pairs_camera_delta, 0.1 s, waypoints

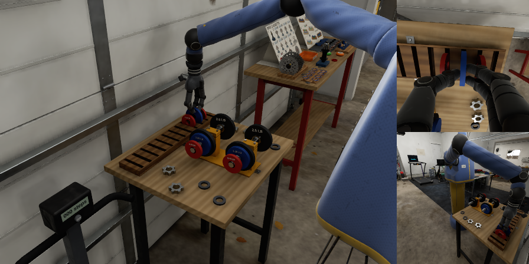R -20 -114 1653, -1 86 51, 56 -42 71, 6, tips 0 -15 176, 15 14 178, -15 14 178. Base. Camera 831, 1 -86 -50

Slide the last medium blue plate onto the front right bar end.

position x=+0 y=-6 z=-4 rotation rx=-0.2 ry=+0.2 rz=+0.3 grip=-6 thumb thumb_x=+0 thumb_y=+20 thumb_z=-10 index index_x=+0 index_y=-16 index_z=-7 middle middle_x=+0 middle_y=-14 middle_z=-7 | base forward=+0 left=+0 turn_left=+0.0
